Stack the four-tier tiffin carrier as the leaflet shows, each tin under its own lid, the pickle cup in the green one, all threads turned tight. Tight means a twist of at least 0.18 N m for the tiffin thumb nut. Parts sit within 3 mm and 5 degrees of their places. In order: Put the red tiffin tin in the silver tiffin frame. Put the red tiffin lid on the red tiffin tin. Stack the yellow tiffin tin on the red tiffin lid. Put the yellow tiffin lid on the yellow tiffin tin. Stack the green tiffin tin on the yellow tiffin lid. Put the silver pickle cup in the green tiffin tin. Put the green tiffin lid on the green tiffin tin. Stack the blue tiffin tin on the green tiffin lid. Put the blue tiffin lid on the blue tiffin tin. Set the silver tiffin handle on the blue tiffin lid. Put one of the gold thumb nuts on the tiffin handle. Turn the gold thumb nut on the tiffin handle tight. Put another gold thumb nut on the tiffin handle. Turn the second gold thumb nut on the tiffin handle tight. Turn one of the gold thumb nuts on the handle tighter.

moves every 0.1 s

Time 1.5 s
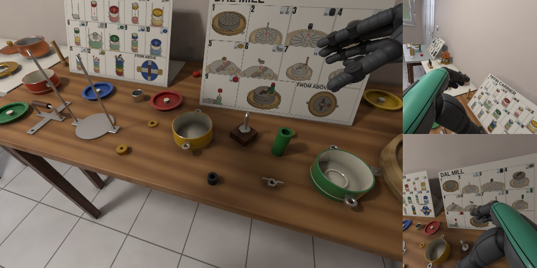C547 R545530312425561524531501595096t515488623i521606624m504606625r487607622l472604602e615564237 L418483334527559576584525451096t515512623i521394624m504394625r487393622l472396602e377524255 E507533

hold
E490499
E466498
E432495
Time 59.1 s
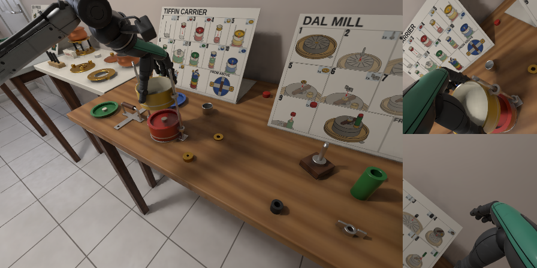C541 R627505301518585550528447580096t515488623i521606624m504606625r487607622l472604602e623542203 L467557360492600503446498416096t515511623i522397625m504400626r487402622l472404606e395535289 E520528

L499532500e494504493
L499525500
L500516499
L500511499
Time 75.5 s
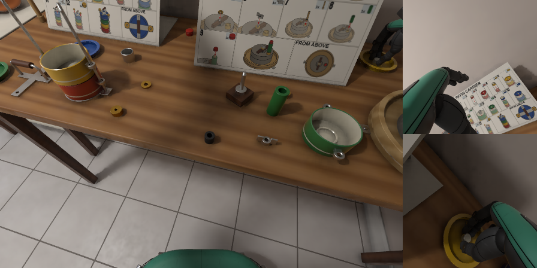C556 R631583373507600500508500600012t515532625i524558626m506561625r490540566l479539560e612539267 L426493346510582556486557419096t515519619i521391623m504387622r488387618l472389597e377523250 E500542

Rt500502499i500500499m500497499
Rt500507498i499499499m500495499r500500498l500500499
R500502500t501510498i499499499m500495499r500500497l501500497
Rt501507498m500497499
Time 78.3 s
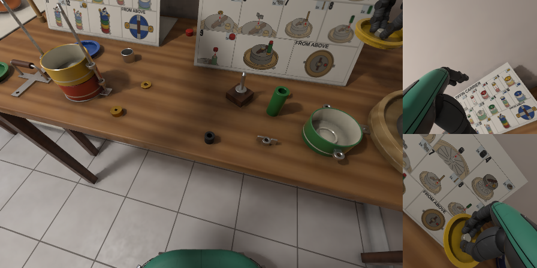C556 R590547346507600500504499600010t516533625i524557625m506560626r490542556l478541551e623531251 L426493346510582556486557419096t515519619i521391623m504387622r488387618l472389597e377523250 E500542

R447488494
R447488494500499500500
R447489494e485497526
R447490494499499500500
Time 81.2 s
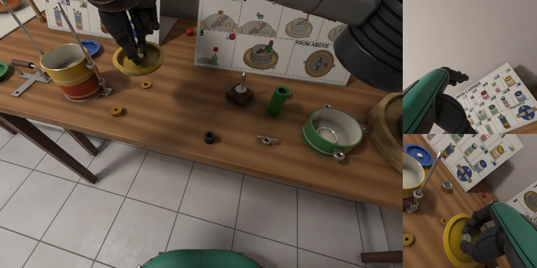C556 R470552332507600500497500600011t515533624i523557625m507559625r490542556l478541551e550521295 L426493346510582556486557419096t515519619i521391623m504387622r488387618l472389597e377523250 E500542

R500480498501500500500e495496493 L500480496e504488502
R501475498e495491491 L500475497e504482501
R501472498t501509498i500499500e494488491 L500472498e506480504
R500473500e493487491 L500472499e507481505
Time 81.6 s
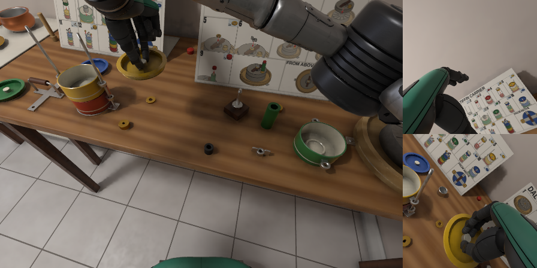C553 R470552337507600501497499600011t515533624i524558625m507559625r490542556l478541551e548529297 L426493350510581557486558420096t515519619i521391623m504387622r488387618l472389597e379528257 E500542

R500477501e495485491 L500477501e505482502
R500478500e496484491 L500478501e504481500
R500478499501500500500e496484492 L501479500e504481499
R500479499e496485492 L500479500e504482499
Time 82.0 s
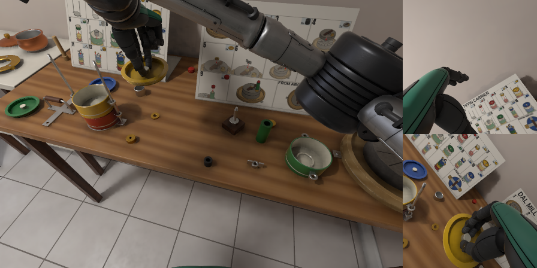C550 R470554342507600501497499600011t516533624i524558625m507560625r490542556l478541551e546534297 L426495355510581557486558420096t515519619i521391623m504387622r488387618l472389597e382531262 E500542

R500480500e496485492 L500481500e504482499
R500480501e495484492 L501481501e504482499
R500479501e495484492 L500479501e505482501
R500479500500500500500e494485492 L500479501e505482502
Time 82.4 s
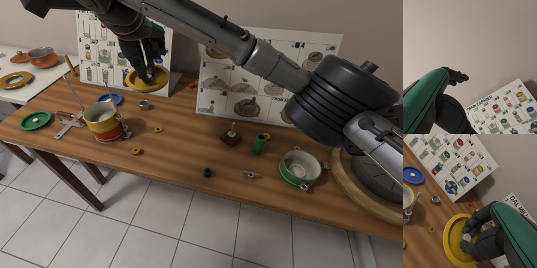C548 R470556346507600502497499600011t516533624i524558625m507560625r490542556l478541551e544538298 L426497360510581557486558420096t515519619i521391623m504387622r488387618l472389597e384534266 E500542

R500481500e494487492 L500481501e505483501
R500484500e494489492 L500484501e504485500
R500488500500500500500e494493492 L500489501e504488499
Re494501494 L501495501e504496502
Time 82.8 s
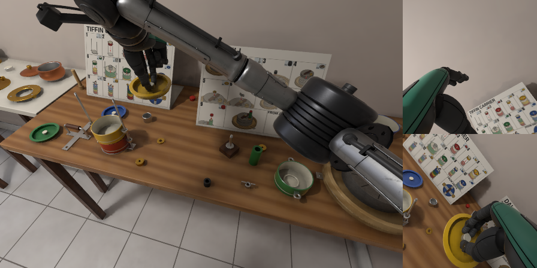C546 R470559350507600501497499600011t516533624i524558625m507560625r490542556l478541551e541544298 L426500364510582557486558420096t515519619i521391623m504387622r488387618l472389597e385538270 E500542

hold
R501501501 L500502501499500500500
R500498501500500500500
R500498500
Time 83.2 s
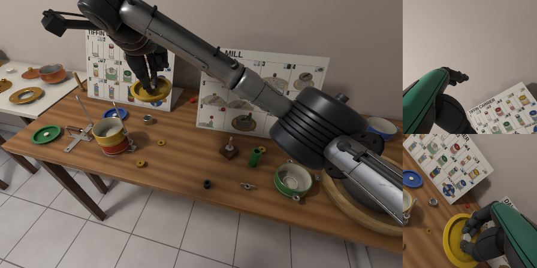C546 R470560350507600501497499600011t516533624i524558625m507560625r490542556l478541551e541546298 L426502364510582556486557419096t515519619i521391623m504387622r488387618l472389597e386539270 E500542

hold
B501505500
B504515500
B508528500
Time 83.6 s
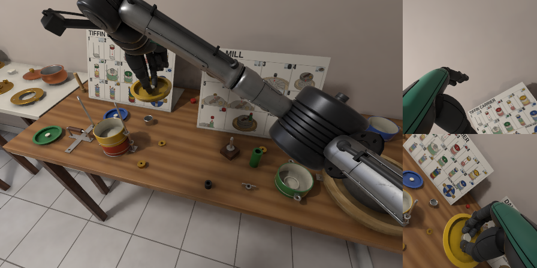C546 R469560350507600501497499600011t516533624i524558625m507560625r490542556l478541551e539546298 L426501364509582557485557420096t515519619i521391623m504387622r488387618l472389597e384539271 E500542

B511540500
R493501502499500499500 B514549500
B515555500
Rt499508498i500498499m499493497 B515556500
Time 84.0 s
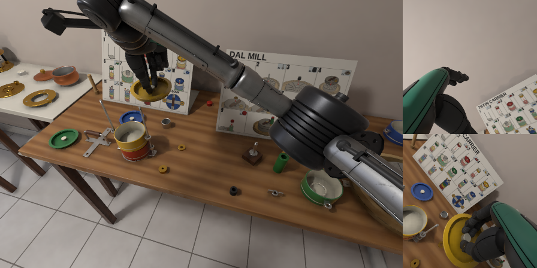C546 R470560350507600500497500600011t516533624i524558625m507560625r490542556l478541551e537546299 L426501364509582557486557419096t515519619i521391623m504387622r488387618l472389597e383539271 E500542

B515554499
B514549499
B511541500
B508529500
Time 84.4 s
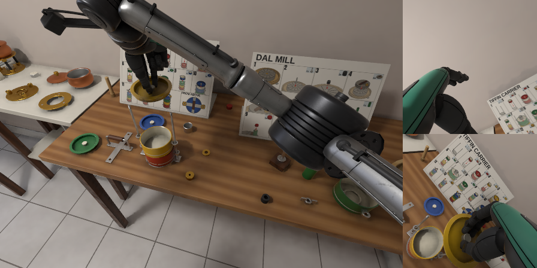C546 R470560350508600500497500600010t515533624i524558625m506559625r490542556l478541551e541546297 L426502364510582556486557419096t515519619i521391623m504387622r488387618l472389597e387539270 E500542

B504515500
hold
hold
hold
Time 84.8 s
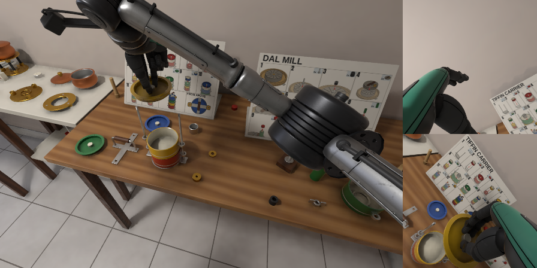C546 R470560350507600500497500600010t515533624i524558625m506559625r490542556l478541551e540546298 L426501364510582557485557419096t515519619i521391623m504387622r488387618l472389597e386539271 E500542

hold
hold
hold
hold
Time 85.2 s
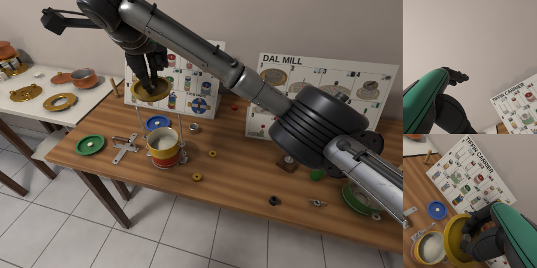C546 R470560350508600500497500600010t515533624i524558625m506559625r490542556l478541551e541546298 L426502364510582556486557419096t515519619i521391623m504387622r488387618l472389597e387539270 E500542

hold
hold
R500501500
R499510500e505501501
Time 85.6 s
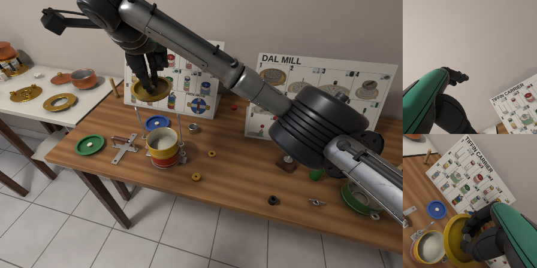C546 R470560350507600500497500600010t515533624i524558625m506559625r490542556l478541551e540546298 L426501364509582557485557419096t515519619i521391623m504387622r488387618l472389597e386539271 E500542

R499521500e509500502
R501532500e514501502
R501541499e516501502
R502546499e513509500
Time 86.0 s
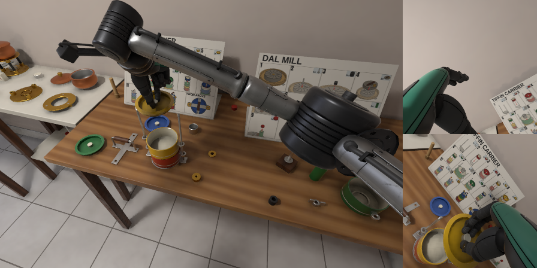C546 R470573350508600500497500600010t515533624i524558625m506559625r490542556l478541551e546546299 L426501364510582557486557419096t515519619i521391623m504387622r488387618l472389597e386539271 E500542

R501546499e508517497
R500542499e505519495
R500537499e503517495
R500528499e502512496
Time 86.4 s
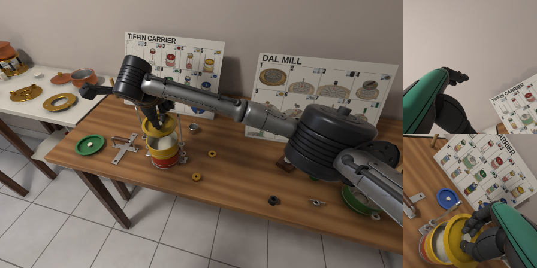C546 R470592350508600500497500600010t515533624i524557625m506559625r490542556l478541551e548553297 L426501364510582557486557419096t515519619i521391623m504387622r488387618l472389597e386539271 E500542

R500519499
R500508500
hold
hold
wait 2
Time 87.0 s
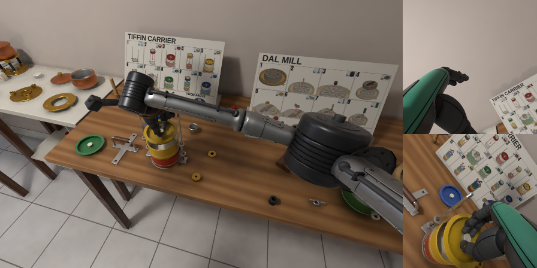C546 R470597350507600500497500600010t515533624i524557625m506559625r490542556l478541551e548556296 L426501364510582557486557419096t515519619i521391623m504387622r488387618l472389597e386539271 E500542

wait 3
R500500500
R500502501
R500504501499499501500
R500505502
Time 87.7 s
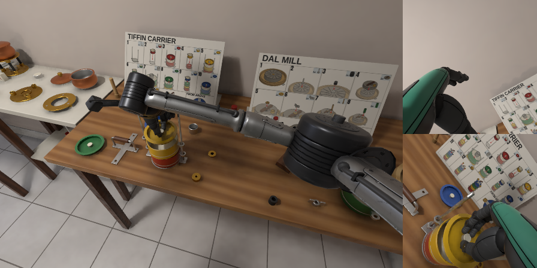C546 R470598350507600500497501600010t515533624i524557625m506559625r490542556l478541551e548556296 L426501364510582557486557419096t515519619i521391623m504387622r488387618l472389597e386539271 E500542

R500505502499500500500
R499505501
R499505501499500500500
R500505501
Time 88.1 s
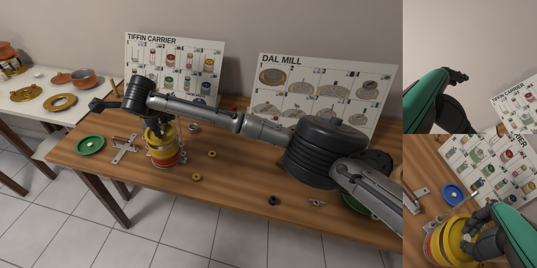C546 R470601351507600498497502600010t515533624i524557625m506559625r490542556l478541551e547557296 L426501364510582557486557419096t515519619i521391623m504387622r488387618l472389597e386539271 E500542

R500505500
R500505500
R500505500
R500505500
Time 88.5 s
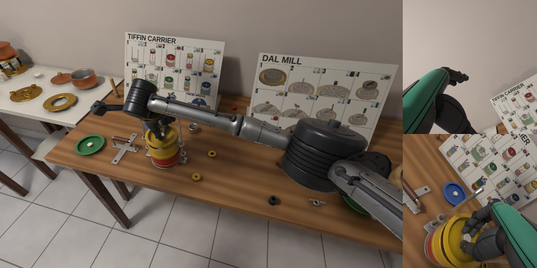C546 R469603351507600498496502600010t515533624i524557625m506559625r490542556l478541551e547558295 L426501364510582557486557419096t515519619i521391623m504387622r488387618l472389597e386539271 E500542

R501505500
R501505500
R500505500
R500505499
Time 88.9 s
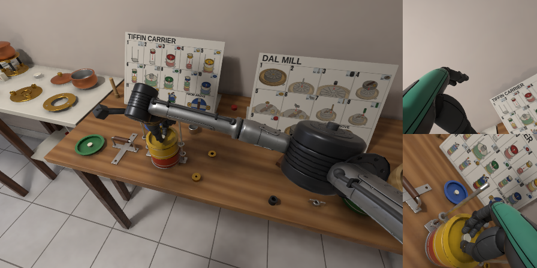C546 R470605351507600498497502600010t515533625i524557625m506559625r490542556l478541551e547559295 L426501364510582557486557419096t515519619i521391623m504387622r488387618l472389597e386539271 E500542

R500504499
R500502500
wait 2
Rt500508498i499499500m500494498
Rt500503499m500497499
Rt500499500i500501500m500501500
Rt500499500
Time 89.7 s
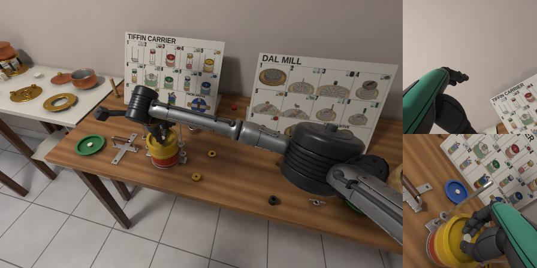C546 R469606351507600498497502600011t515532625i524557625m506559625r490542556l478541551e547559295 L426501364510582557486557419096t515519619i521391623m504387622r488387618l472389597e386539271 E500542

Rt500499500i501502500m500502500
Rt500498500i500503500m500502500
Rt500496500i500505500m500504500
Rt500490500i500512501m500509500r500500503l500500503
Rt500490500i500513501r500499504l500499503
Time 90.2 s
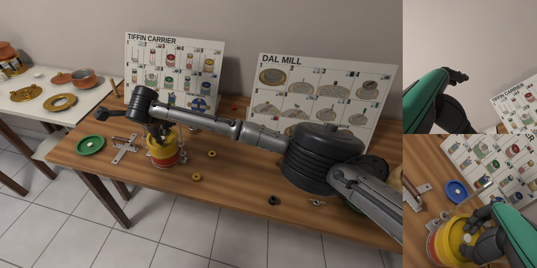C546 R469606351507600498496502600027t515524625i524565625m506568625r490542558l478541552e547559295 L426501364510582557486557419096t515519619i521391623m504387622r488387618l472389597e386539271 E500542

Rt500494500i500513501r500500505l501498506
R501501500t500500499i500510500r500499505l500499503
Rt500502500r500500503l500500503
Rr500500502l500500502
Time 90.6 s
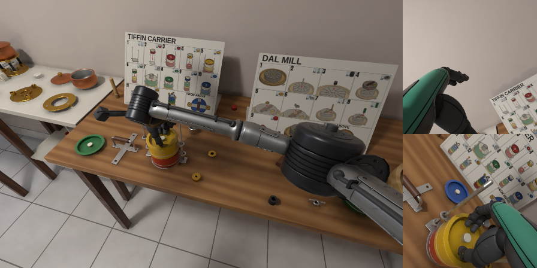C546 R469606351507600498496502600035t515523624i524575625m506570625r490542563l478540557e547559295 L426501364510582557486557419096t515519619i521391623m504387622r488387618l472389597e386539271 E500542

Ri500501501r500500502
Rl500500501
Ri500499501l501500501
Rr500499501
R500498500i500498501
R500494500r500499501
R500487500i500497500
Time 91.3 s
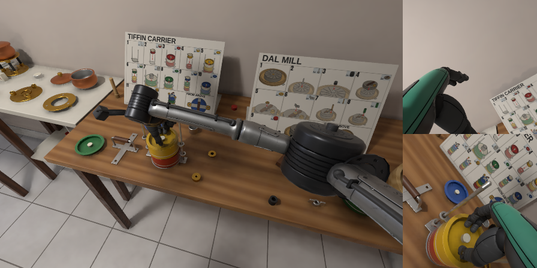C546 R470605351507600498497502600034t515523625i524573626m506570625r490540566l479540559e547559295 L426501364510582557486557419096t515519619i521391623m504387622r488387618l472389597e386539271 E500542

R500482500
R501486500i500498499
R500494500
hold
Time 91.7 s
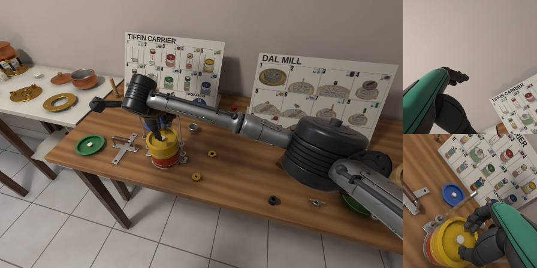C546 R470600351507600498497502600032t515523625i523570625m506570625r490540566l479540559e547557296 L426501364510582557486557419096t515519619i521391623m504387622r488387618l472389597e386539271 E500542

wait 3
Ri500502500
Rt499491501i501513500m500506500r500500502l500499501
Rt499470500i500529498m500519500r499504520l501498509
Rt499454491i498545489m499544492r496531544l498510534
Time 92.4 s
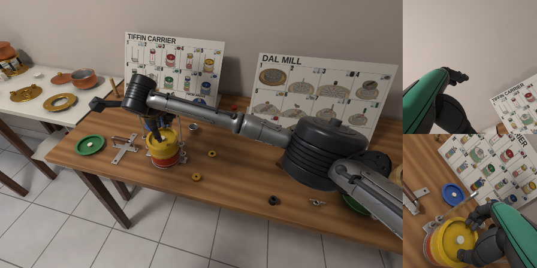C546 R470600351507600498497502600056t514511626i524585625m506578626r490540573l479538562e547557296 L426501364510582557486557419096t515519619i521391623m504387622r488387618l472389597e386539271 E500542

Rt499456483i497540485m498548485r495574540l493549543
Rt500470482i498529484m498533487r498583514l489583515
Rm499515491r501556493l493569491
Rt501495495m499507495r502521491l497536478
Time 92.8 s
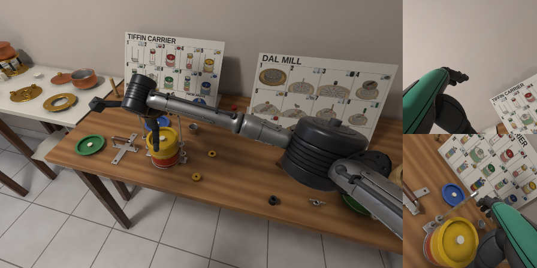C546 R470600351507600498496502600096t514466609i521627609m504625612r486618611l470605601e547557296 L426501364510582557486557419096t515519619i521391623m504387622r488387618l472389597e386539271 E500542

Rr501507496l500510489
Rl500504495
R500499500l500503496e496512495
Re492525488
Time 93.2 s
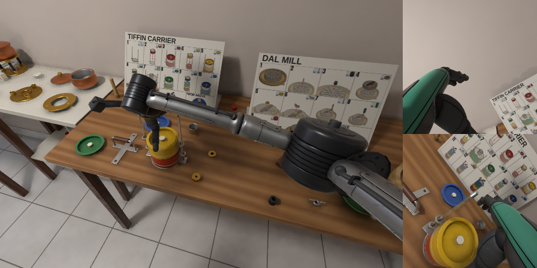C546 R469600351507600498496502600096t515464607i522630607m504630608r487631605l470623586e546559295 L426501364510582557486557419096t515519619i521391623m504387622r488387618l472389597e386539271 E500542

Re489529485
Re487527483
R499500499e484525482
Re483523481
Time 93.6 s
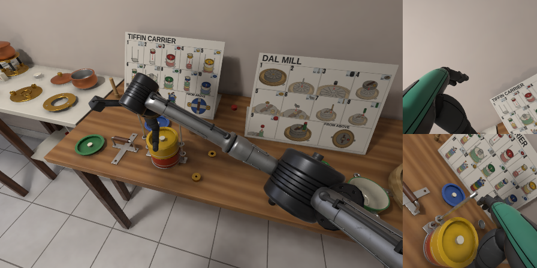C546 R469600351507600498496503600096t515464607i521630607m504630608r487631605l470624585e541571288 L426501364510582557486557419096t515519619i521391623m504387622r488387618l472389597e386539271 E500542

R500500500e487516485
hold
hold
hold
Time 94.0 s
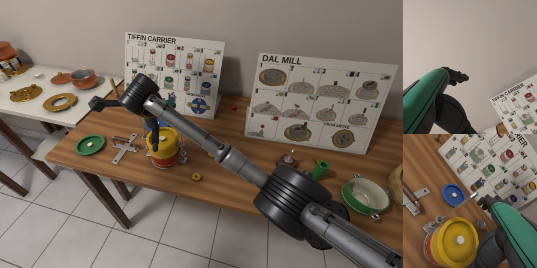C546 R469600351507600498496502600096t515464607i521630607m504630608r487631605l470624585e537575284 L426501364510582557486557419096t515519619i521391623m504387622r488387618l472389597e386539271 E500542

R502486499t500505505i500495505m500495505r500494505l502495506e505492508
R506472498t500511509i500489509m500490509r500488509l502490510e513483516
R517466495t500512509i500488510m500488510r500487510l502489510e527480519
R530468491501498501500t500509506i500489508r500492506l501496504e538486515
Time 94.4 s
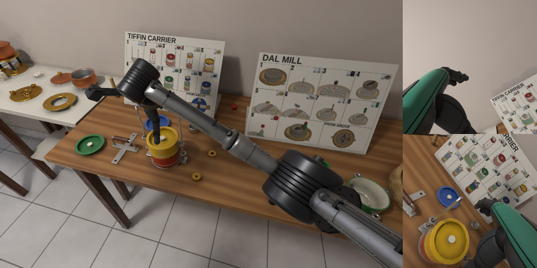C546 R473591350507600499497502600096t515473615i521620615m504621617r488620613l472614595e543569289 L426501364510582557486557419096t515519619i521391623m504387622r488387618l472389597e386539271 E500542

R541477487504494501500t500506504i500495504m500494504r500495503l500498502e547504502
R547487484507491502500i500497502r500497502e553517490
R551494483507490502500t500497499i500497501m500498501
R552497483506491501500t500494495i500499500
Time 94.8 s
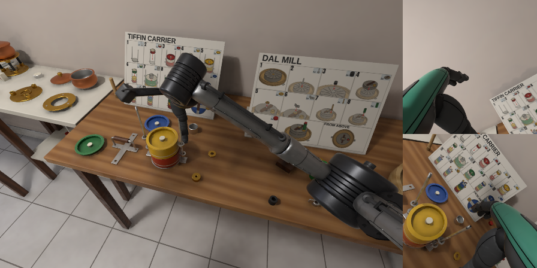C546 R491584344504600509485492599096t515479618i521614620m504615621r488615617l472612596e565573287 L426501364510582557486557419096t515519619i521391623m504387622r488387618l472389597e386539271 E500542

R552499483505492501500t500499499
R552499483505492501500t500504501i499500500m500499500
R553498484505492501500t500507503i500497501m500498500
R553498484506492501500t500501501i500500501m501500500
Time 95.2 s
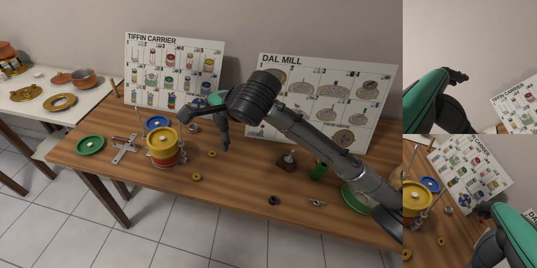C546 R514583338501598518474483595096t515480618i521613620m504614621r488615617l472612596e590576274 L426501364510582557486557419096t515519619i521391623m504387622r488387618l472389597e386539270 E500542

R553500483506492502500t500500501i500500501m500499500e561484453
R552501483505493502500t500505502i500498501m500499501e561473447
R552503483505493501500t500501500i500500499m500501500
R551504484505492501500t500499499m500501500
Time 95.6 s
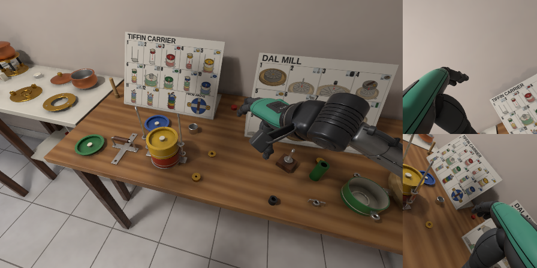C546 R533583332496597526465475590096t515482620i521611621m504613621r488615617l472612596e616565252 L426501364510582557485557419096t515519619i521391623m504387622r488387618l472389597e386539271 E500542

R546507485503493500500t500497499
R540507488500494500500
R538508489498493499500
R540511489498493499500
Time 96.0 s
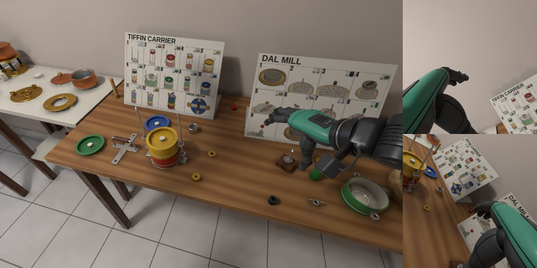C546 R553586325494596528454472585096t515480619i521613619m504614621r488615617l472612596e628530234 L426501364510582557486557419096t515519619i521391623m504387622r488387618l472389597e386539271 E500542

R544513487498493499500
R548515486498493499500
R550516485498492499500
R549517485497492499500
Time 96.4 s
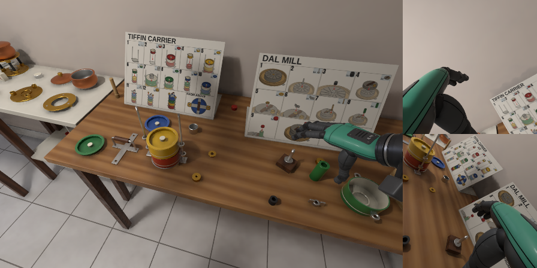C546 R573593320492596525445475579096t515480619i521613619m504614621r488615617l472612596e623503229 L426501364510582557486557419096t515519619i521391623m504387622r488387618l472389597e386539271 E500542

R548517485497492498500
R548517486498492498500
R548517486498492499500
R548518485497492499500e497498517
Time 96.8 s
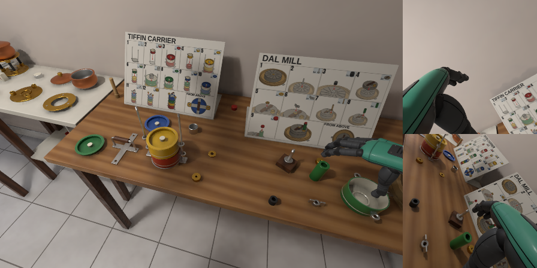C546 R594600313492597521435478573096t515480619i521613619m504614621r488615617l472612596e618495234 L426501364510582557486557419096t515519619i521391623m504387622r488387618l472389597e386539270 E500542

R547518485497492498500e500503516
R543516487498493498500e503508512
R537513489498494499500e504511509
R526510492499496499500e504510505
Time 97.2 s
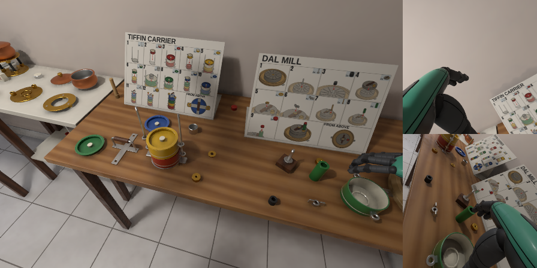C546 R612607307491598517427482566096t515480619i521613619m504614621r488615617l472612596e619498239 L426501364510582557486557419096t515519619i521391623m504387622r488387618l472389597e386539271 E500542

R516506495499497499500e502506504
R508502498
hold
hold
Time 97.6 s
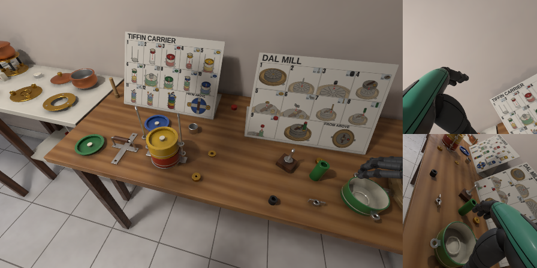C546 R617608306492598516425483564096t515480619i521613619m504614621r488615617l472612596e620499240 L426501364510582557486557419096t515519619i521391623m504387622r488387618l472389597e386539271 E500542

hold
hold
R498506503498500497500
R496513507495500494500
R495517510493499492500
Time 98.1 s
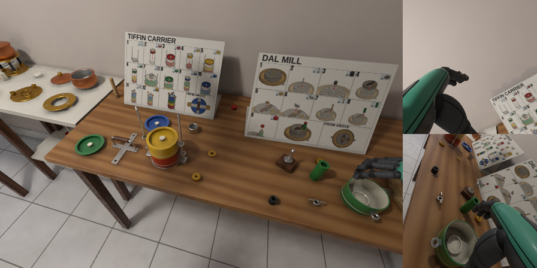C546 R616611307496599513425488565096t515480619i521613619m504614621r488615617l472612596e620500243 L426501364510582557486557419096t515519619i521391623m504387622r488387618l472389597e386539271 E500542

R496518510493499492500
R497518507496500494500
R498517503498500497500
R499516500
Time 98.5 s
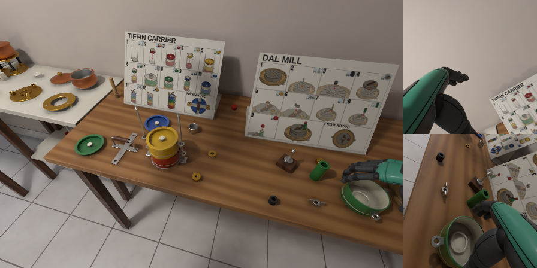C546 R615619310504600505424500564096t515480619i521613619m504614621r488615617l472612596e619503249 L426501364510582557486557419096t515519619i521391623m504387622r488387618l472389597e386539270 E500542

R500514499
R501508500
hold
hold
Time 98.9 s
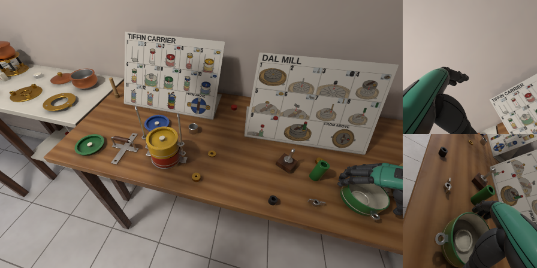C546 R615623310504600505423500564096t515480619i521613619m504614621r488615617l472612596e620506250 L426501364510582557486557419096t515519619i521391623m504387622r488387618l472389597e386539271 E500542

hold
Rt500503502i500499501m500497502r500497502l500498502
Rt500505503i500497502m500495503r500495503l500496503
Rt500505503i500496503m500495503r500495503
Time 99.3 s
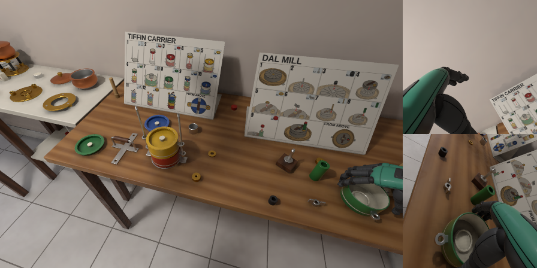C546 R615623310504600506423500564096t515483621i521612621m504610623r488611619l472609599e620506250 L426501364510582557486557419096t515519619i521391623m504387622r488387618l472389597e386539271 E500542

Rt500505503i500496503m500495503r500495503l500494504
Rt500505502i500495503m500495502r500495502l500493504
Rt500506502i500493503m500494501r500494501l500495503
Rt500505502i500497501m500495500r500495500l500496502
